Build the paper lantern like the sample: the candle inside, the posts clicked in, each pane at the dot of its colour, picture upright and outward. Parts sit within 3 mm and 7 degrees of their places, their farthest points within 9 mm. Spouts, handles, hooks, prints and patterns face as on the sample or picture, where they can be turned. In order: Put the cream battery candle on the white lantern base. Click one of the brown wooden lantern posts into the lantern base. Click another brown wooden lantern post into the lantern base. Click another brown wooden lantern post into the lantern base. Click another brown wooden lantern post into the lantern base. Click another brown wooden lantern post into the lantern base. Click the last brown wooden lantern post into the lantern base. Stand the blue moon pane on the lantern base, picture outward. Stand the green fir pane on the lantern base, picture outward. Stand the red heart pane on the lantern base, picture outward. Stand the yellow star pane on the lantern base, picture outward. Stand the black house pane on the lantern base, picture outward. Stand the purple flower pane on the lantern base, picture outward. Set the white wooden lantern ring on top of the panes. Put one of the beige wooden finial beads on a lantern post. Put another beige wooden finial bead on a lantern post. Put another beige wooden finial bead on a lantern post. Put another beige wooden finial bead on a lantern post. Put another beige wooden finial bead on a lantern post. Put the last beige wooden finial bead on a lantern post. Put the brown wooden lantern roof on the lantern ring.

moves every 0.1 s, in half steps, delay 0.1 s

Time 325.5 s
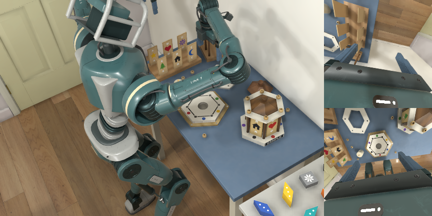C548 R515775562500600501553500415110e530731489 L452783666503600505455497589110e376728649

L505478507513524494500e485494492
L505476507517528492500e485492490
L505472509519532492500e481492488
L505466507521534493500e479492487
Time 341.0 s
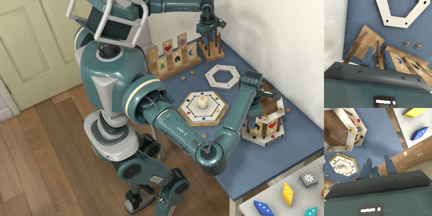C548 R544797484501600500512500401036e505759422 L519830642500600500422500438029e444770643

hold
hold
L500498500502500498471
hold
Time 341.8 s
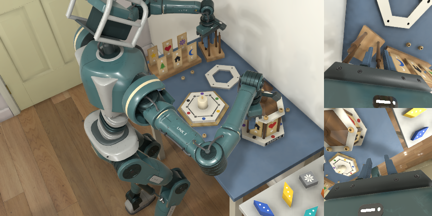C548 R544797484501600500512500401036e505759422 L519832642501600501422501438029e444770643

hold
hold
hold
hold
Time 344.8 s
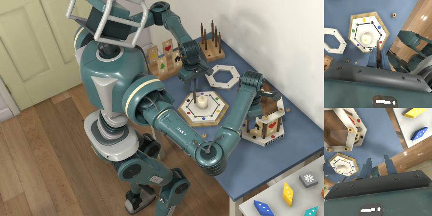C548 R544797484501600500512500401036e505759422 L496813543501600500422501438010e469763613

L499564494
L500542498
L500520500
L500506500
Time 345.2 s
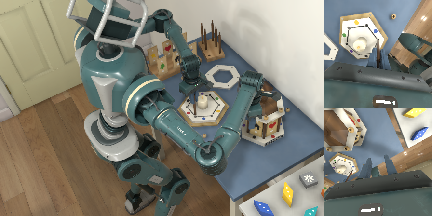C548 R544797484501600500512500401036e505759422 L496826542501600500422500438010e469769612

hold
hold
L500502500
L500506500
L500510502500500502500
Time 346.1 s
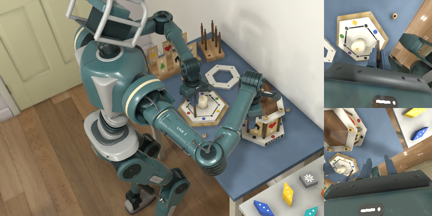C548 R544797484501600500512500401036e505759422 L496829542500600500422500438010e468770612

L500510500
L500510500
L500512500
L500512500
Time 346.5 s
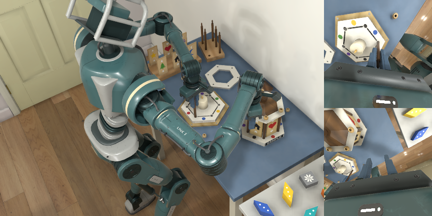C548 R544797484501600500512500401036e505759422 L496831542500600500422500438010e468771612

L500516500
L500520500
L500524500
L500526502
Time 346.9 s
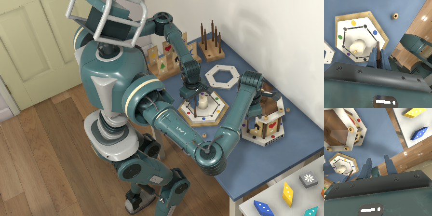C548 R544797484501600500512500401036e505759422 L496832542501600500422500438011e468772612

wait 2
L500518502
L500510502
L500500502502500502519
hold
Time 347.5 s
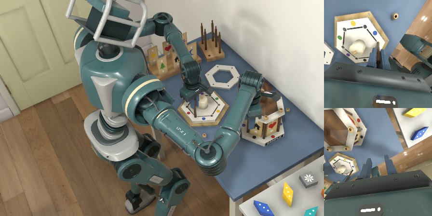C548 R544797484501600500512500401036e505759422 L496832542501600499422500438010e468772612

L498498500
L498498500
L500496500
L500482500
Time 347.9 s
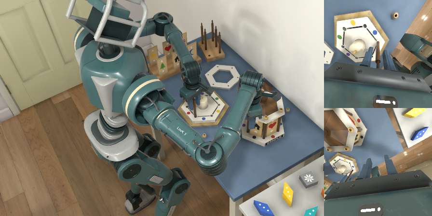C548 R544797484501600500512500401036e505759422 L496832542500600500422500438029e468772612

L500464500
L500438500
L500416500
L500404502
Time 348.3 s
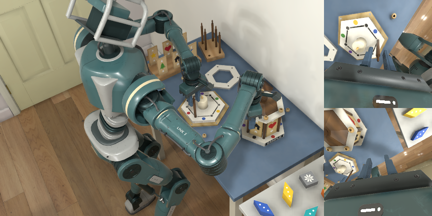C548 R544797484501600500512500401036e505759422 L496822542500600500422500438029e469765612

L501402506
L505418523
L509442543
L511470570
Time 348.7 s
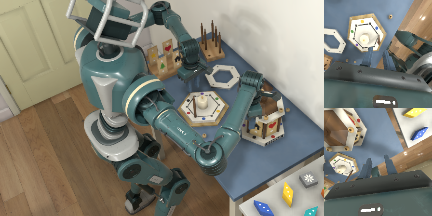C548 R544797484501600500512500401036e505759422 L497802545500600500422500438029e467756615

L515494591
L518508601
L519512605
L519514607
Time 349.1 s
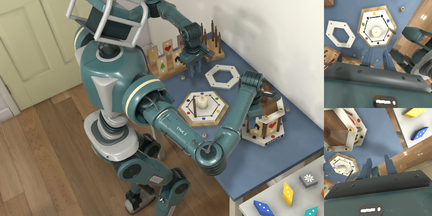C548 R544797484501600500512500401036e505759422 L500801566500600500422500438029e458757630

L517514605
L517512605
L519512605
L519512605
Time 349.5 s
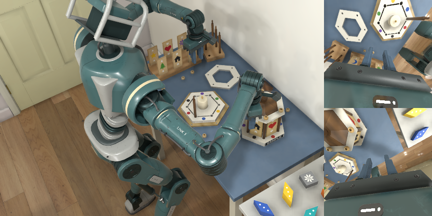C548 R544797484501600500512500401036e505759422 L504803589500600500422500438029e448759640

L519512605
L519514605
L517514605
L517512605
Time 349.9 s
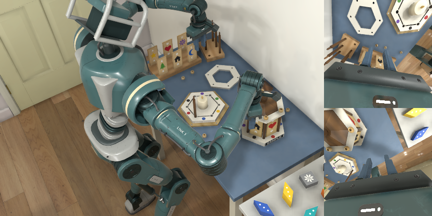C548 R544797484501600500512500401036e505759422 L509806612500600500422500438029e441760646

L519512605
L519512607
L519512605
L518512597
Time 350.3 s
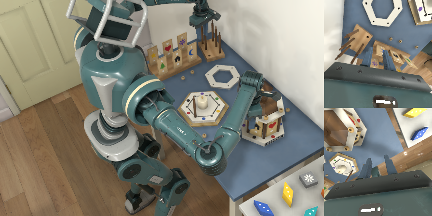C548 R544797484501600500512500401036e505759422 L513809636500600500422500438029e439761647

L516510585
L510506564
L507504541
L506502519
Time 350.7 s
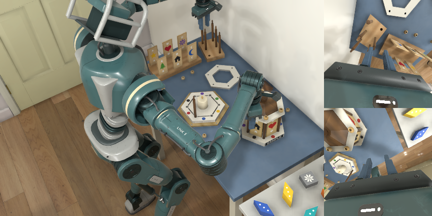C548 R544797484501600500512500401036e505759422 L515811653499600500422500438029e441761646

L503500504
hold
hold
L500514498
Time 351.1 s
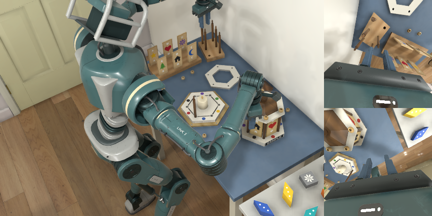C548 R544797484501600500512500401036e505759422 L516811654500600501422500438029e442761646

L500528496500500498500
L500546498
L500558500
L500566500
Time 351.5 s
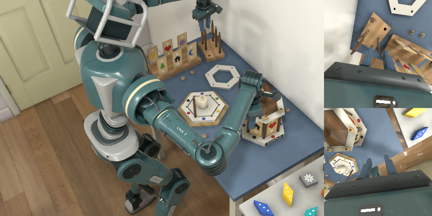C548 R544797484501600500512500401036e505759422 L516820654500600501422501438029e441766646

L500560500
L500548500
L500532500
L500514500
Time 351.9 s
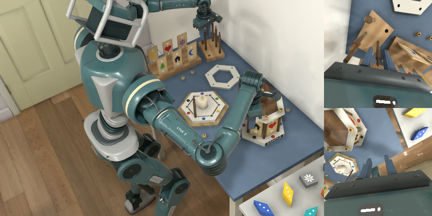C548 R544797484501600500512500401036e505759422 L516831654500600501422501438029e441770645

hold
hold
L500500500500500500471
hold
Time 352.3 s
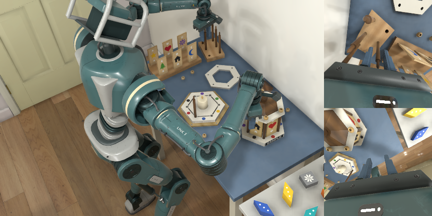C548 R544797484501600500512500401036e505759422 L516832654501600501422501438024e441771645

hold
hold
hold
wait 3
L500484500
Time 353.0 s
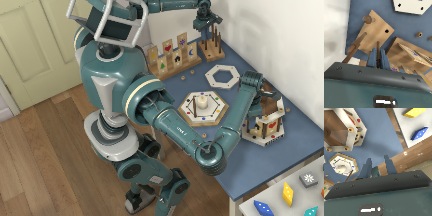C548 R544797484501600500512500401036e505759422 L516832654500600501422501438010e441771645

L500464498
L499448490
L501444476
L500456450
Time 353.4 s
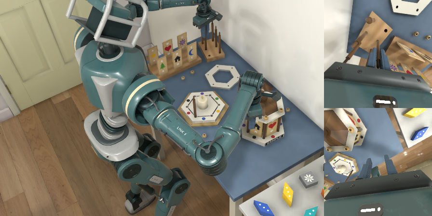C548 R544797484501600500512500401036e505759422 L516825653501600501422501438010e441768646

L499470425
L498480407
L499480399
L499480395
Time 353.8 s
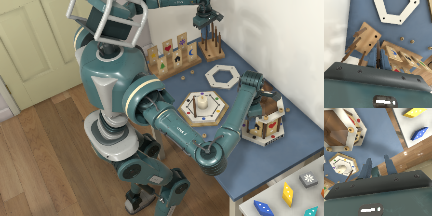C548 R544797484501600500512500401036e505759422 L516817635501600501422501438010e442764645

L499482395
L499482395
L499482395
L499482397
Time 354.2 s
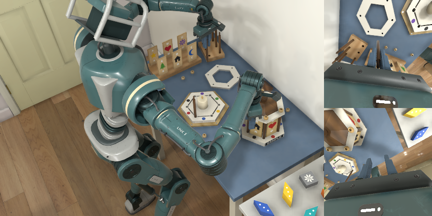C548 R544797484501600500512500401036e505759422 L515813615501600501422501438010e446764642

L499482397e538486467
L499480395
L499480395
L499482395
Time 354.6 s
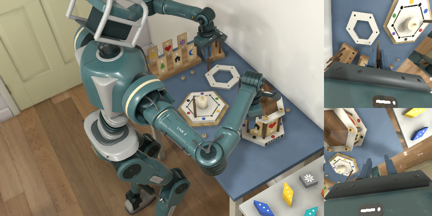C548 R544797484501600500512500401036e505759422 L515808589501600501422501438010e456760632

L499482397
L499482397
L499484397
L499494397
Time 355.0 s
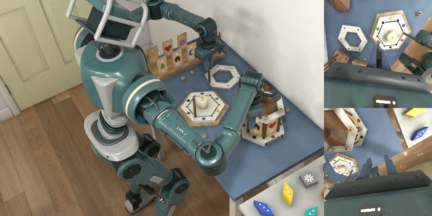C548 R544797484501600500512500401036e505759422 L515805569501600501422501438010e463759623

L498510401
L499540415
L500564436
L501578462
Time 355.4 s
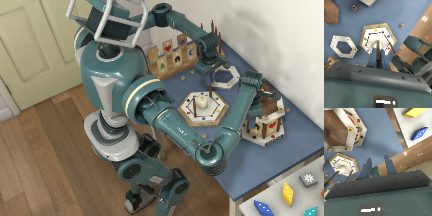C548 R544797484501600500512500401036e505759422 L514810546500600501422501438010e471761606

L501578480
L499562492
L500542498
L500520502
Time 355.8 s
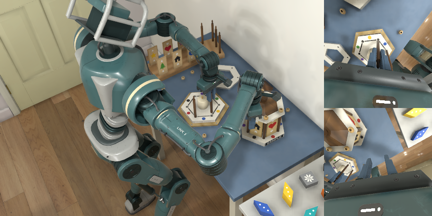C548 R544797484501600500512500401036e505759422 L514825541501600500422501438010e472768603

L500506502
hold
hold
hold
L500504500
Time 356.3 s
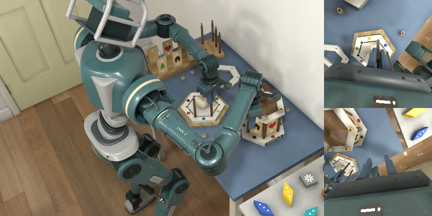C548 R544797484501600500512500401036e505759422 L514826542501600500422501438010e472769604

L500508500
L500512500
L500512500
L500512500
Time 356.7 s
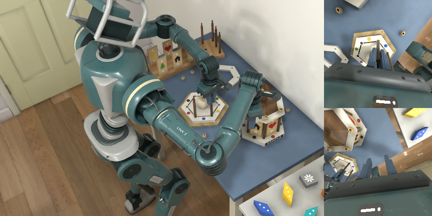C548 R544797484501600500512500401036e505759422 L514829542501600500422501438010e471770604

L500512500
L500510500
L500510500
L500512500
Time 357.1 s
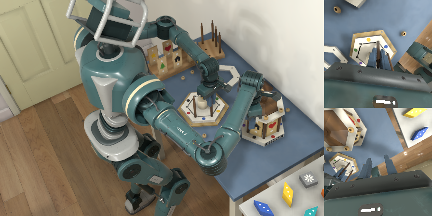C548 R544797484501600500512500401036e505759422 L514831542501600500422501438010e471771603

L500512500
L500514500
L500518500
L500522500
L500526500
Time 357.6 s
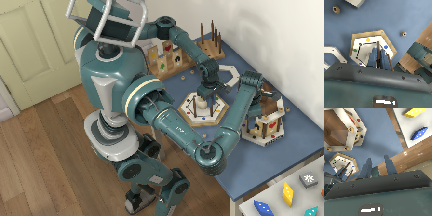C548 R544797484501600500512500401036e505759422 L514831542501600500422501438010e471771603

R502502500
hold
hold
L500510502
L500502502500498502519
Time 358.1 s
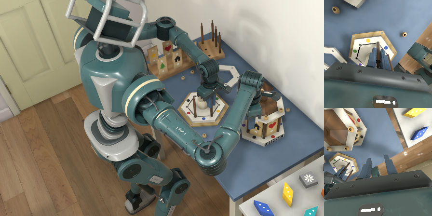C548 R544797484501600500512500401036e505759422 L514832541501600500422501438010e471772603

L500500502
L500498500500500500500
L498498500
L500496500
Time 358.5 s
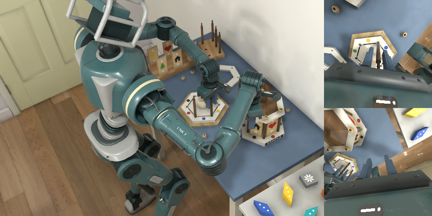C548 R544797484501600500512500401036e505759422 L514832542501600500422500438029e471772604

L500484500
L500466500
L500440500
L500420502
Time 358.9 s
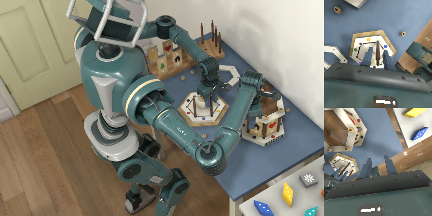C548 R544797484501600500512500401036e505759422 L514827542501600500422500438029e472768604

L499408506
L500404514
L500416532
L499438554
